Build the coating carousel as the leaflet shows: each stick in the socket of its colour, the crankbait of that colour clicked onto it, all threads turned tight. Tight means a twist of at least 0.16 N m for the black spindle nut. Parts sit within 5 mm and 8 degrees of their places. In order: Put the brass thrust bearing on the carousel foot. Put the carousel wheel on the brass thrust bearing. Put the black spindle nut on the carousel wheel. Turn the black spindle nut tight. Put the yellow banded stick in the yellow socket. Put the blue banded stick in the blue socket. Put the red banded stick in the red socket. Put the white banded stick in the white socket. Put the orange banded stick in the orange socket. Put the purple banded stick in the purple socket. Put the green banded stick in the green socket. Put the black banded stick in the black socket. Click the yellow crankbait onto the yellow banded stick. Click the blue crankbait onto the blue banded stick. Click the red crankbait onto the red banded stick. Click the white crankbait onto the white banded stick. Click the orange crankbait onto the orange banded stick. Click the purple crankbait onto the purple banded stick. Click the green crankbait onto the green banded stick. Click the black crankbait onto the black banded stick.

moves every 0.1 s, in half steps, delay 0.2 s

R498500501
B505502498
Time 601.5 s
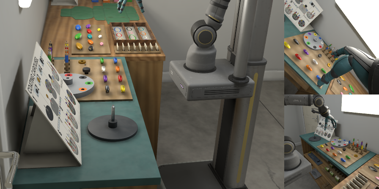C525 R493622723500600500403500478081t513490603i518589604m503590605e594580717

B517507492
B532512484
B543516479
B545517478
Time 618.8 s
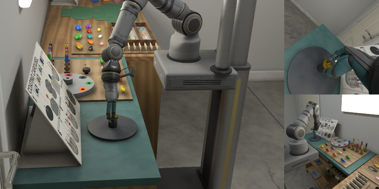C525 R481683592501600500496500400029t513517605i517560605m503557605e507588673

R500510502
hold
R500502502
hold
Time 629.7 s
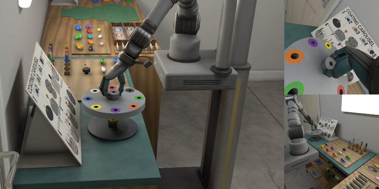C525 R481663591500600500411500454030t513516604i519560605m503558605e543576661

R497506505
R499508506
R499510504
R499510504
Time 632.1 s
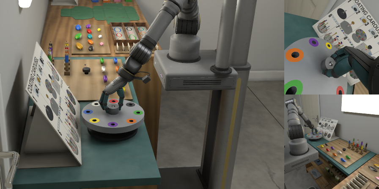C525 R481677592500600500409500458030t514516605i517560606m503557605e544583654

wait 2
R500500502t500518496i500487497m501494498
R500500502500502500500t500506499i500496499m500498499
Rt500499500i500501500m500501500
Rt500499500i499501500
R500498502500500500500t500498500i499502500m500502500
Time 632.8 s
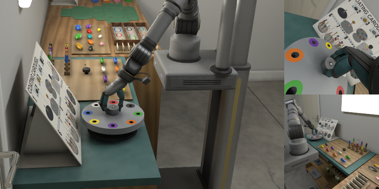C525 R481678592500600500409500458031t514515605i518560606m503558605e544583654

R500496502t500498500i500502500m500503500
R500480502t500495500i500505500m500508500
R500462502t500492500i500509500m500512500
R497440505t499495500i500507500m500510500
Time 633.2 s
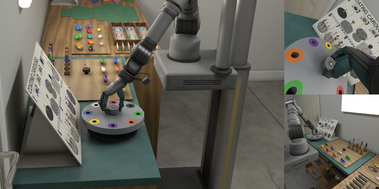C525 R481677592500600500409500459038t514512605i517563606m503562606e544583654

R495428513i501505500m500505500
R489438534500498500500t499500500
R482456558
R472480588500496500500t500501500
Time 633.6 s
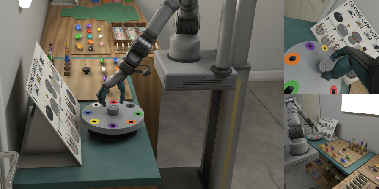C525 R481668594500600500409500458051t513507605i518571606m503571606e544578659

R463496613500494500500t500502500i500499500m500499500
R459506631500492500500t500503500
R457510640500492500500t500501500
R457512644500492500500t500502500i500499500m500498500
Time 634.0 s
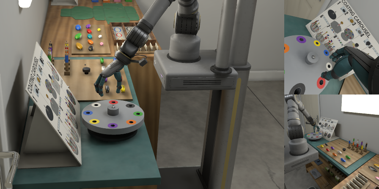C525 R476666608500600500410500456049t513508605i518570606m503570606e542572667

R457512644500492498500t500500499m501500500
R458512638500492498500
R461510633500492500500t500499500
R463510623500492500500
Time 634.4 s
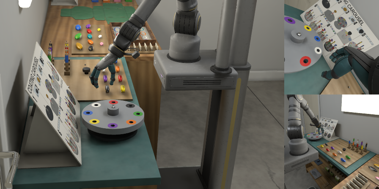C525 R470668627500600500412500453047t513510604i518570606m503569606e539568675

R467508614
R466508607500494500500
R467508603
R467508603500494500500
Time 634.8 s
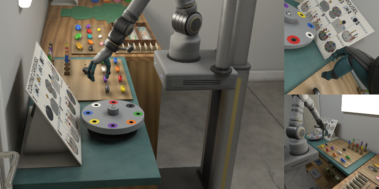C525 R464670647500600500414500449048t513509605i518569606m504570606e531565691

R467508603
R466508609500494500500
R462508619500494500500
R458508628500494500500
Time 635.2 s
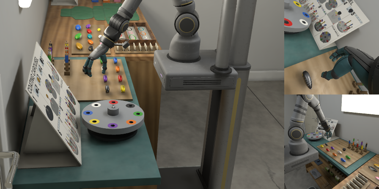C525 R460671663500600501416501446048t513509605i518569606m504570606e526566705

R454508638498494502500
R453506643498494502500
R452506647498492502500
R454508648500492502500
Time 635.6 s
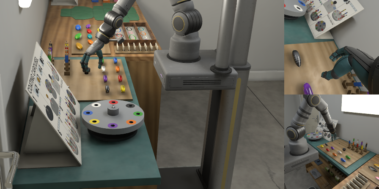C525 R453673682501600500418501443048t513509605i518569606m504570606e523574730

R457510644500492502500
R462518625
R472528598500496500500
R480538567
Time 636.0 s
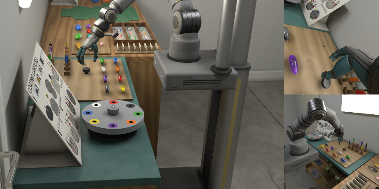C525 R447675704500600500421500439048t513509605i518569606m504570606e528591752

R488546538
R494540519e493532513
Re494520507
R500512502500500500500
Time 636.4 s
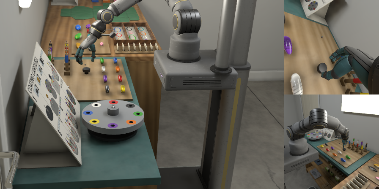C525 R444681712500600500421500438048t513509605i518569606m504570606e528598757

hold
hold
hold
R498508498
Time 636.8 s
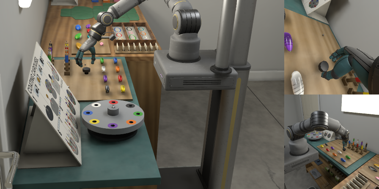C525 R444682712500600500421500438048t513509605i518569606m504570606e528600758

R496516497
R496524497
R498528498
R498530498
R500528500
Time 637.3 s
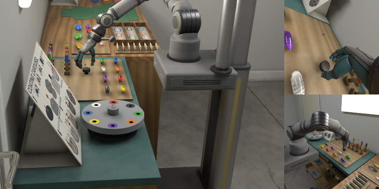C525 R444685712500600500421500438048t513509605i518569606m504570606e527601758

R500520500
R500512500
hold
Rt500502500i500498500m499497500
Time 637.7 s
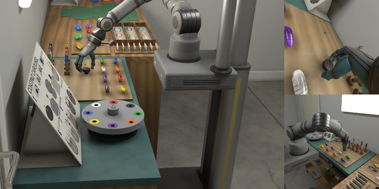C525 R444689712500600500421500438048t513509605i518569606m504570606e525602757

Rt500505500i500496500m499495500
Rm500495500
Rt500505500i500495500m500494500
Rt500504500i500494500m500494500
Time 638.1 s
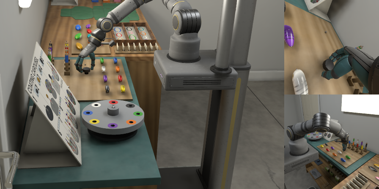C525 R444689712500600500421500438043t513511605i518567606m503567606e525602757

Rt500504500i500494500m500494500
Rt500504500i500493500m500494500
Rt500504500i500493500m500494500
Rt500500499i500498500m500494500
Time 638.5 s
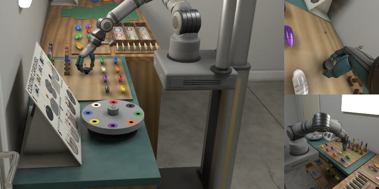C525 R444689712500600500421500438032t513516605i518561606m503559606e525602757

Rt500505499i500496499m500499499
Rt501513497i499493497m500498498
Rt501520496i499489497m500497498
Rm500496498
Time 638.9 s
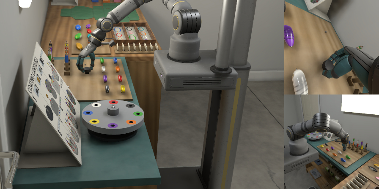C525 R444689712500600500421500438030t513515604i518558606m503557605e525602757

Ri500488497m500495498
hold
hold
R498478500
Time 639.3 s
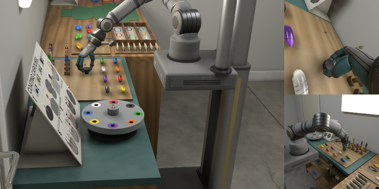C525 R444689712500600500421500438028t513517604i518559606m503557605e525602757

R500458498500498500500
R502438490500494500500
R507434475500488500500
R515442448500478500500
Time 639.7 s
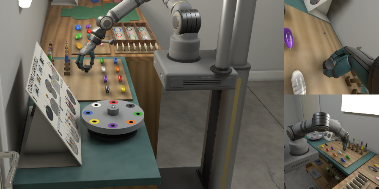C525 R444686712500600500422500438028t513517604i518559606m503557605e525602757

R524456419500466500500
R531470398500456500500
R536476385500450500500
R537478379500446500500e459522490
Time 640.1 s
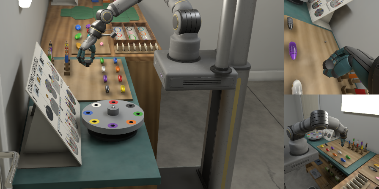C525 R447677702500600500432500427028t512517604i518559606m503557605e526599757

R539480377500446498500
R539480375498446498500
R539480375498446500500
R539478375498446500500
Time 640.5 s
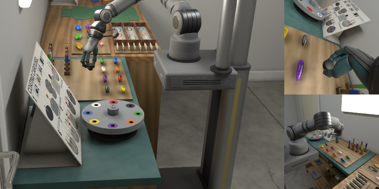C525 R452674686500600501452500412028t512517604i518559606m503557605e522601755

R537478375500446500500
R537478375500446500500e431524449
R539480375500446500500
R539480375498446500500
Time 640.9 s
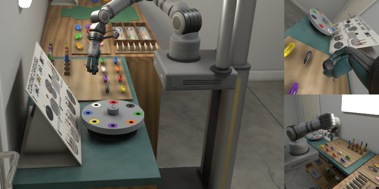C525 R458670664500600500482500402028t513517604i518559606m503557605e510604748

R539480375498446500500
R539480375500446500500
R539478377500446500500
R541478376500446500500
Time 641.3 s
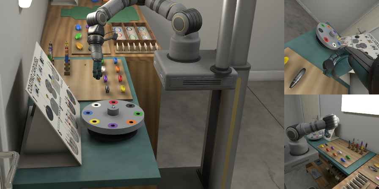C525 R464668645500600500510500401028t512517604i518559606m503557605e499608737

R539478377498446500500e447528387
R539480375498446500500e454530376
R539480377498446500500e463526368
R541480376500446500500e475526360
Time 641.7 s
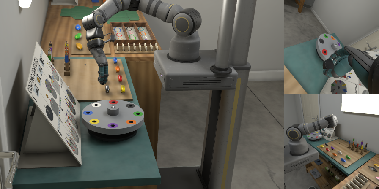C525 R469665629500600500535500406028t512517604i518559606m503557605e492610725

R541478378500446500500
R541478378500446500500t503517496m501495499
R538482381498448500500
R533494397498456502500
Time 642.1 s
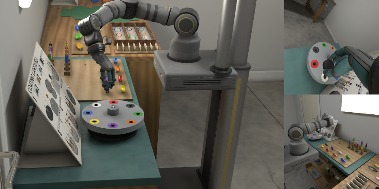C525 R476661607501600501563500422028t513517604i518559606m503557605e487615698

R528508420498466502500
R519526449500478502500
R509536473
R504532489500494500500
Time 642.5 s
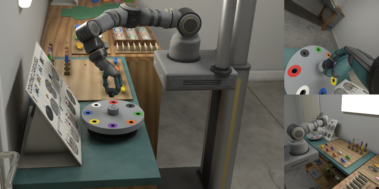C525 R481662593500600500578500437028t514517604i518559606m504557605e492617678

hold
hold
hold
hold
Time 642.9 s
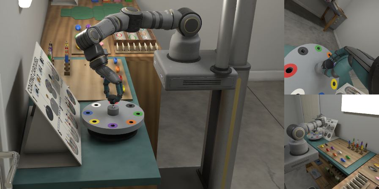C525 R481666592500600500579500439028t514517604i518559606m504557605e492619676

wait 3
R499496504
hold
hold
Rt500517496
hold
hold
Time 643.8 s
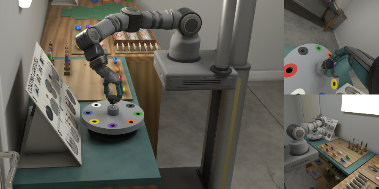C525 R481666592500600500579500439028t514517604i518559606m504557605e492619676

R502500500
R504502499500500502500
R505506497
R504508499
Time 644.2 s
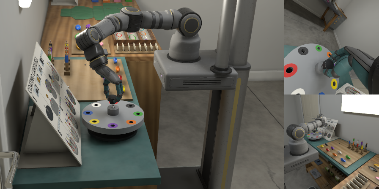C525 R481666592500600500579500439028t513517604i518559606m504557605e492619676

R502510500
R500510502
R500508502498500500500
hold
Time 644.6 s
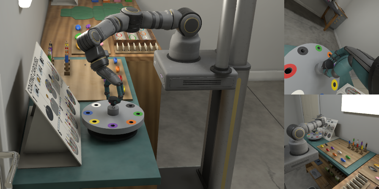C525 R482667591500600500579501439028t513517604i518559606m504557605e492620676

hold
hold
R500500502500542500500e482490547
R500500502500584500500t502517496
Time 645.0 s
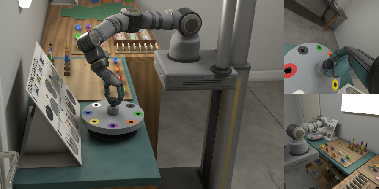C525 R482668591500600499579500439028t513517604i518559606m504557605e492620676

R500500502500618500500
R500500502498634500500e498404591
R502500502496640499500
R504502503496640499500
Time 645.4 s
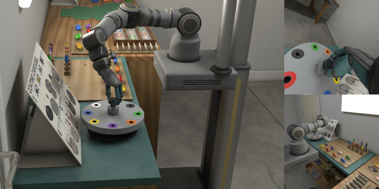C525 R482668591499600501557501418028t513517604i519559605m504557605e489616685

R504504503496636497500
R503502505496634497500e630344420
R501500504496634497500t506518496i498489497
R499498504494638499500
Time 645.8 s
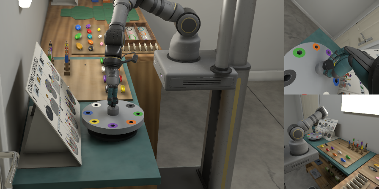C525 R482668591498600502487501401028t511516604i518558605m504557605e496594689

R500496502496642501500
R500498500495644503500
R502498500497644504500
R502498498499644504500e524554413
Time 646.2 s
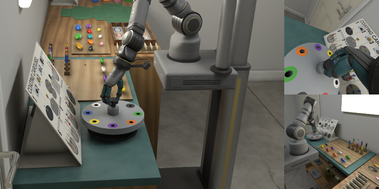C525 R481668592501600501420501440029t512518604i517559605m503558605e517579673

R504498499500644502500
R504498499502644500500
R504500499502642500500
R504500499502640500500
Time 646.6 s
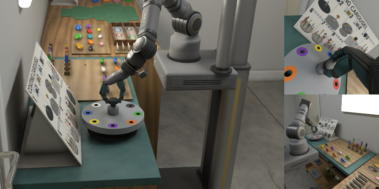C525 R481668592500600499400500502029t512517604i517559605m503557605e520585663

R506500499502608500500
R506500501500568498500
R506500501500532498500t508517496
hold
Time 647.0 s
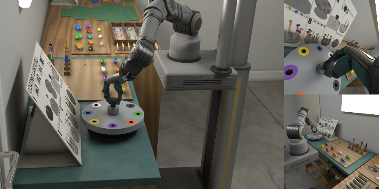C525 R481668592499600500429500571029t511517604i517559605m503558606e522604648

hold
hold
R498498502500500500500t504516497
hold
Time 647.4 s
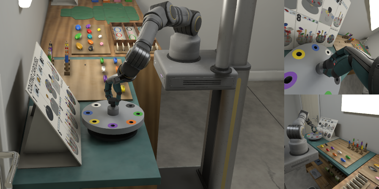C525 R482668592499600500436500577029t514518604i517560605m503558606e522606648

hold
hold
R500500500t503516496
R500500498500498498500t502508499i500494499m500497499
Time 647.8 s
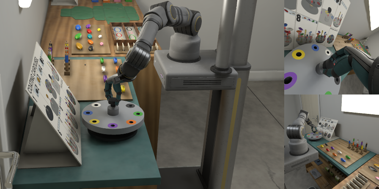C525 R481668592498600499436499577029t513517605i516559605m503558606e522605648

R503500496t501500500i500501500m500501500
R503500496500494498500t500499500i500501500
R502500498500486498500t500498500i500502500m500502500
R502500498500452498500t500497500i500501500m500502500
R502500500500412498500t501496500i500502500m500503500
R502498502502380498500t500496500i500506499m501507499
